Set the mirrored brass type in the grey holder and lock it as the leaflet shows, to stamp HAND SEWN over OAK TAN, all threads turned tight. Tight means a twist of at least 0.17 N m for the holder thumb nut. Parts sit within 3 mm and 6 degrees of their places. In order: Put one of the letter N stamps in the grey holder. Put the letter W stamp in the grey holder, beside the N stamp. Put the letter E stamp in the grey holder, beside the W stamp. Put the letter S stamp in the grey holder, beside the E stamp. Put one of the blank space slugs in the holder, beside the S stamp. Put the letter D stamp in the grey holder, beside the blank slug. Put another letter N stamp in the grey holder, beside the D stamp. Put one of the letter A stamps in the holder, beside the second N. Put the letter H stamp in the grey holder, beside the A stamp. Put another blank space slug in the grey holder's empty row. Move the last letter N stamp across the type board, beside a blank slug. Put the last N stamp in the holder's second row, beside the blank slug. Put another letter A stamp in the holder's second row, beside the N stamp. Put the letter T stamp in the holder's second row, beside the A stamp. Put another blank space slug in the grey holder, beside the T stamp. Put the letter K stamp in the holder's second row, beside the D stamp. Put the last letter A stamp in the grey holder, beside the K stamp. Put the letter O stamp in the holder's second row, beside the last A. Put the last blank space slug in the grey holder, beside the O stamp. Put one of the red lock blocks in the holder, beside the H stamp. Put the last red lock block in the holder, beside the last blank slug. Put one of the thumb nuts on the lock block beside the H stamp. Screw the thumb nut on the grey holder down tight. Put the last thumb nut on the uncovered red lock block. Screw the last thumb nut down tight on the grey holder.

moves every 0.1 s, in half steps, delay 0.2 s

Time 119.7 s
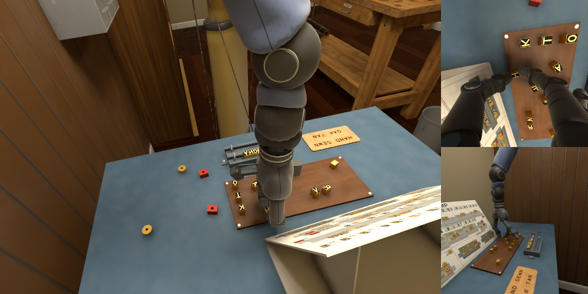C543 R517622324500600500499500600064t500484676i515516679m485625656e479438362

R496438516
R487448543500502500500
R477466574500504500500
R473480593500506500500e509464507
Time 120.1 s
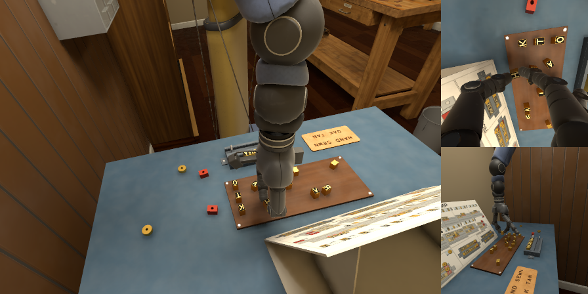C543 R517612325500600500499500600064t500484676i515516679m485625656e480428364

R470490603500508500500e505472507
R467498605502506498500
R467498605502506498500
R470500599500506500500
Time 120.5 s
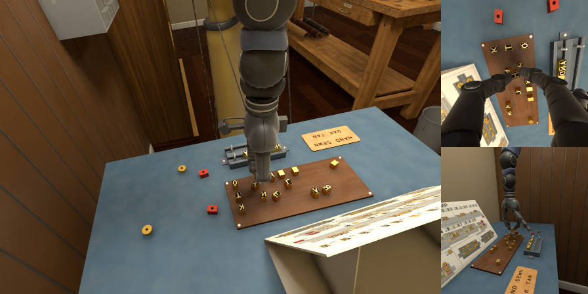C543 R511607344499600499503501600064t500484676i515516679m485625656e481417367

R475504590500506500500
R480512568502504500500
R487520545
R491522525
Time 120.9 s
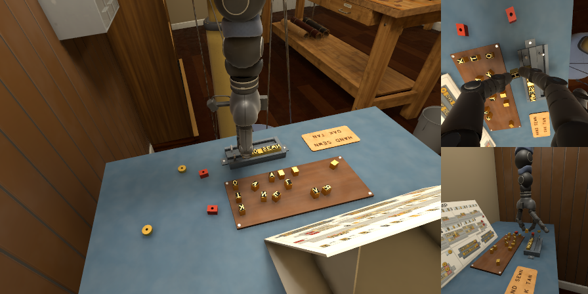C543 R505608365500600499508501600064t500484676i515516679m485625656e480415368

R497518512
R500508502
R500500502500502500500
hold
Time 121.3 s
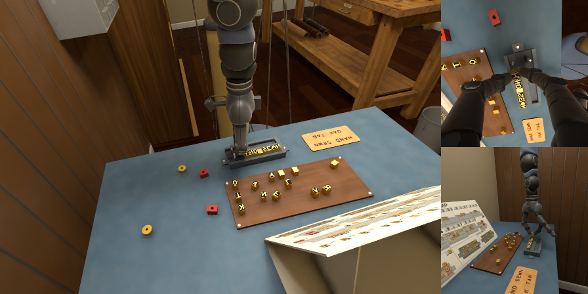C543 R503613371500600500508500600064t500484676i515516679m485625656e480419367

hold
hold
R500506502500506500500
R500514504500510500500
